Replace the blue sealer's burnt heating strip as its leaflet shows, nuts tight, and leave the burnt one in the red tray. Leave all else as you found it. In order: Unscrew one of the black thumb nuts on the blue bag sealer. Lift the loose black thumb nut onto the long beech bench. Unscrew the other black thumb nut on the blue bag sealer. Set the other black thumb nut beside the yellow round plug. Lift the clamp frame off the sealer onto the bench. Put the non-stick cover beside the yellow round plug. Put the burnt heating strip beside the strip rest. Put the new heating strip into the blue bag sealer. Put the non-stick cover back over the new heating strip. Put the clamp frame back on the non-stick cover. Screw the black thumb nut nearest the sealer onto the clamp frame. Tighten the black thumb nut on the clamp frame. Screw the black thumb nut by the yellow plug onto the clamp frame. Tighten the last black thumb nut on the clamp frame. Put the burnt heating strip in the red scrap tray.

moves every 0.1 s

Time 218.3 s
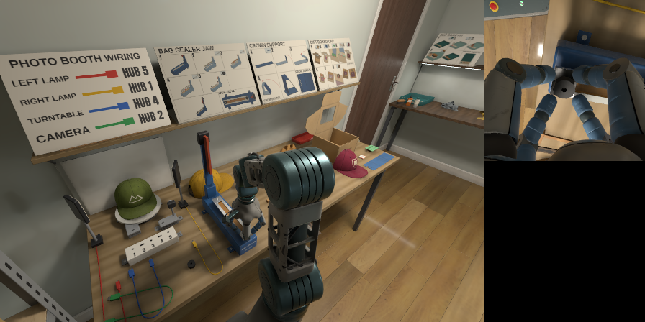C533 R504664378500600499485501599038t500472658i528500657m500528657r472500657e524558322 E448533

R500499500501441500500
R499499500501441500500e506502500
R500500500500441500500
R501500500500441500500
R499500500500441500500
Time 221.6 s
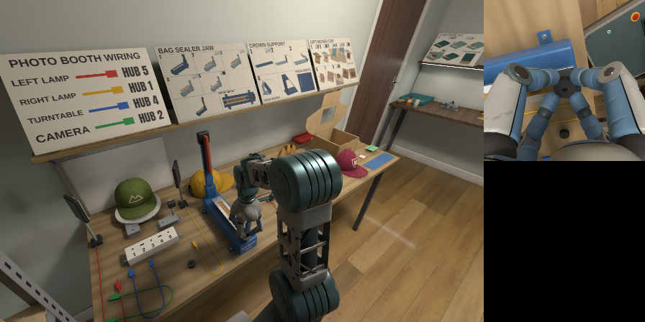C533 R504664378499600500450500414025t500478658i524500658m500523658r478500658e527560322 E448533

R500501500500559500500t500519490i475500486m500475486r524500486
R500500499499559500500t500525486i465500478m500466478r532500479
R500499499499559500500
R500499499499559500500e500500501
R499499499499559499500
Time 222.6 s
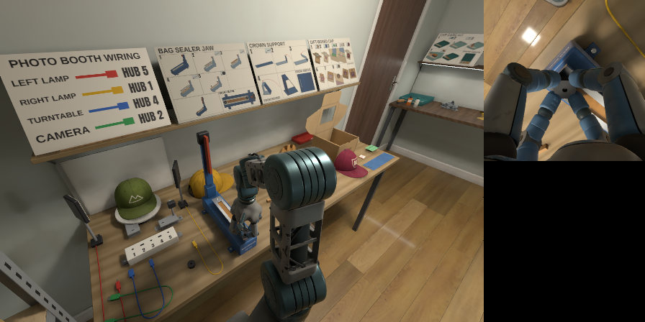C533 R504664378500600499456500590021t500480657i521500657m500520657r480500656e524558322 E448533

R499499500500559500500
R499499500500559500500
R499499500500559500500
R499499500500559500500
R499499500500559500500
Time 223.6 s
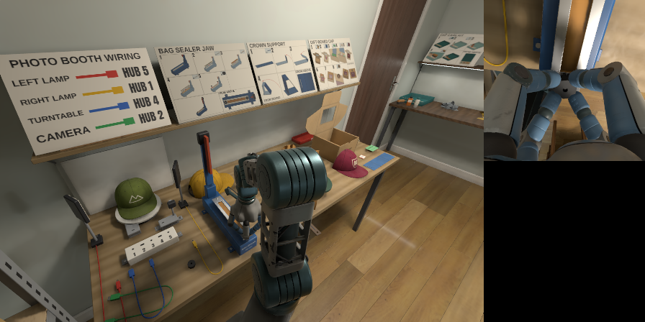C533 R504665378500600499599500488022t500480657i521500657m500521657r481500656e520558322 E448533

R500499501500561500500e495499498
R501499501500557499500
R502499499500537499500t500520489i467499479m501465478
R502499498500516500500
hold
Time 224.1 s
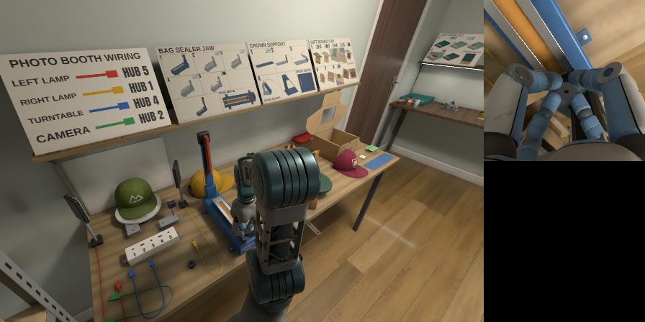C533 R503665378499600500573500432021t500483656i521500657m500523658r480500656e518558321 E448533

hold
Rt500515492i475500485m501472484r525500485
Rt500505498i491500496m500490496r509500496
Rt500499500i501500500m500501500r499500500
Rt500497500i503500500m500503500r497500500
Rt500496500i504500500m500505500r495500500
Rt500490500i508500500m500509500r491500500
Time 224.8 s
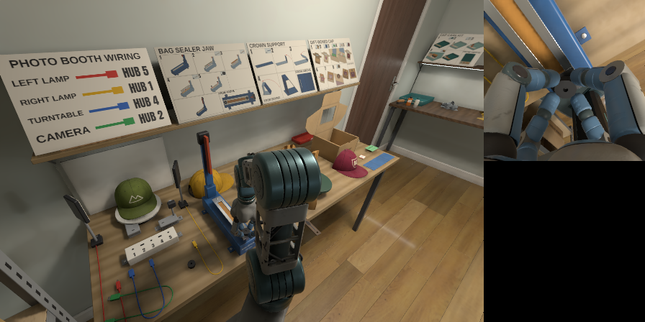C533 R503664378499600500572500431029t500478657i524500657m500526658r477500657e518558321 E448533

Rt500489500m500505500
R500500500t500492500i504500500
Rt500498500
R499499500
R499498500t500501501m500499500
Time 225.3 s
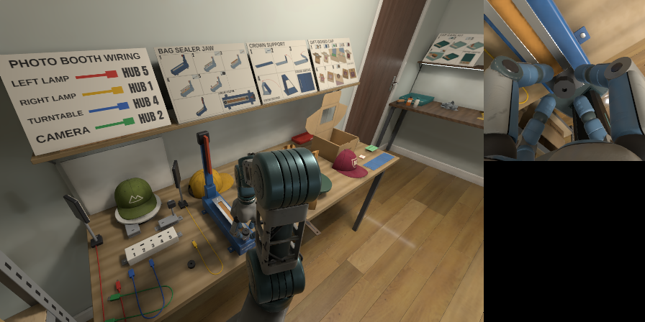C533 R504664378499600499572500430043t500469657i530500657m500531658r469500657e518558321 E448533

R500492500
R500486500500496500500
R499485499501478500500
R497487498501458500500
R494491497501447500500
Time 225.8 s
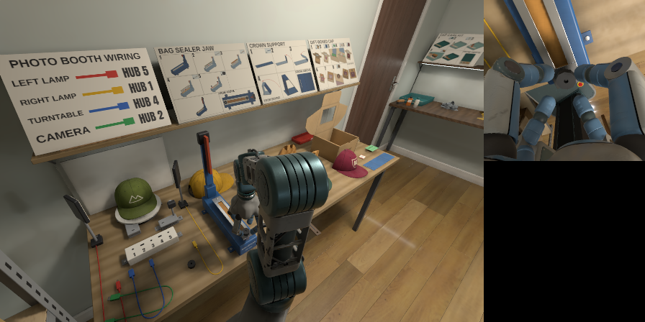C533 R503658378499600500590501456042t500469658i530500657m500530658r469500657e519557317 E448533

R490496496501445500500e509500497
R487500494501444499500
R485503493501444499500
R482506493501445500500
R481508492501445500500
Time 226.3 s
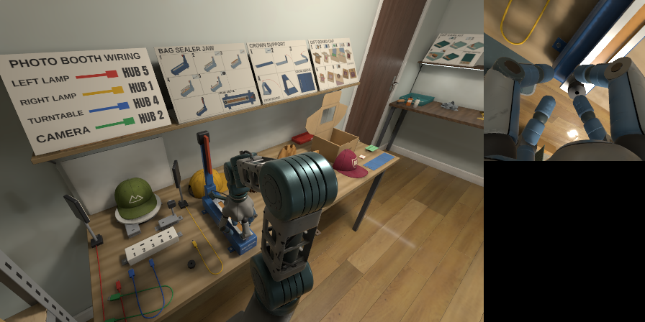C533 R496658375499600502585500553042t500469658i530500657m500530658r469500657e522557316 E448533

R481508492501445499500
R480508492502445499500
R479509492501445499500
R479509492501444499500
R479509492501444499500
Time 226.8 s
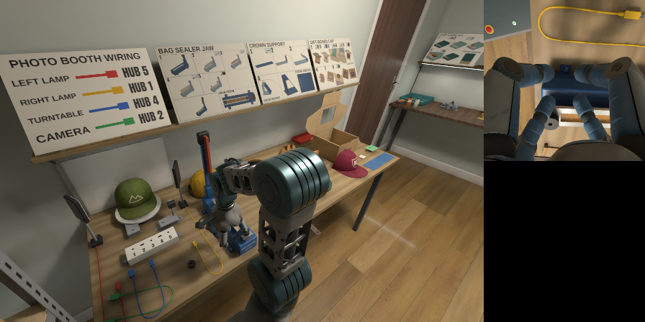C533 R485663371499600503499497600042t500469658i530500657m500530658r469500657e519558319 E448533

R479509493501445499500
R479509493501445499500
R478508494501445499500
R478508494501445499500
R478509494502444499500
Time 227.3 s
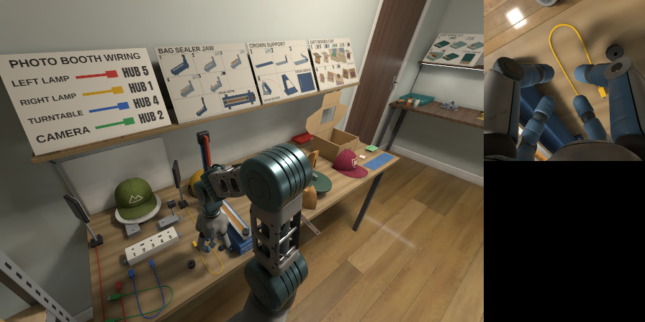C533 R474668367498600503414497551042t500469658i530500657m500530658r469500657e514558323 E448533

R478509492502444498500
R479509492502445498500
R479509492501445499500
R479510491501445499500e488505507
R479509491502445499500
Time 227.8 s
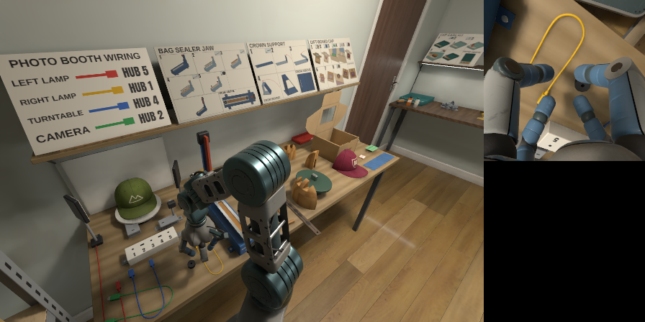C533 R462673363497600503412499453042t500469658i530500657m500530658r469500657e506559327 E448533

R481509491503445499500
R481510491503444499500
R483509490503448498500
R490505493502467499500
hold
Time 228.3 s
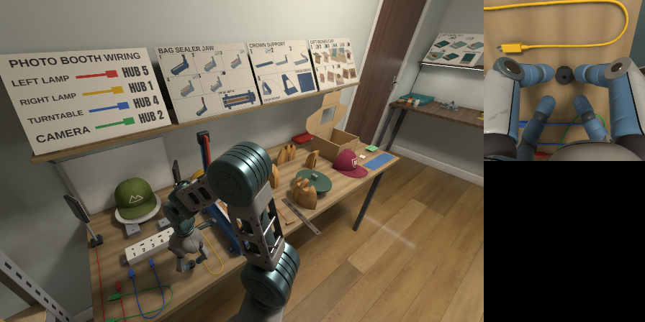C533 R454677358497600505481504402042t500469658i530500657m500530658r469500657e499561329 E448533

R500500500
hold
hold
R500510501
R501520502
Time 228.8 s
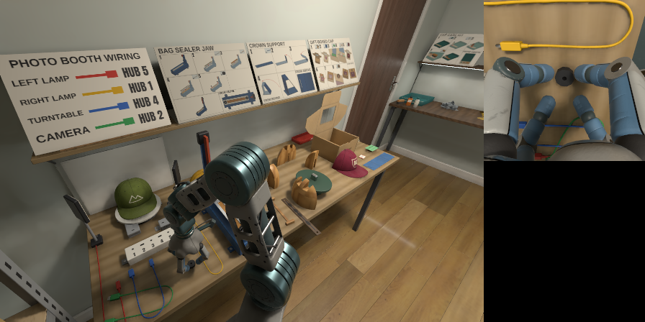C533 R453680359496600505482504402042t500469658i530500657m500530658r469500657e498561330 E448533

R500523501
R500517500
R500509500
hold
hold
Rt500506500i496500501m500495500r504500501
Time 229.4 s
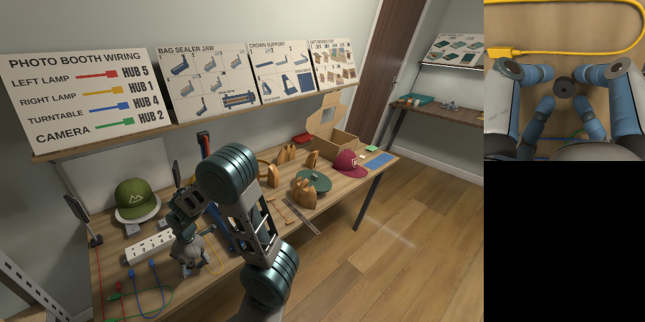C533 R453686359496600504482504402042t500469658i530500657m500530658r469500657e493563333 E448533

hold
Rt500506500i495500500m500494500r504500500
Rt500506500i494500500m500494500r505500500
Rt500506500i494500500m500494500r506500500
Rt500506500i494500500m500494500
